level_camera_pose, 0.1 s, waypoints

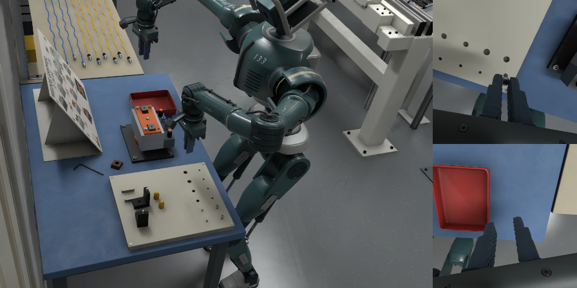R -145 990 1641, -1 100 -1, -60 0 80, 24. L 51 1039 1183, 1 100 -1, -47 1 88, 9. Base. Camera 1155, 9 65 76, 99 -13 0
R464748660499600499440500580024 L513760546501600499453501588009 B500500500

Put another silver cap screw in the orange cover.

L497754563500600500461500592000
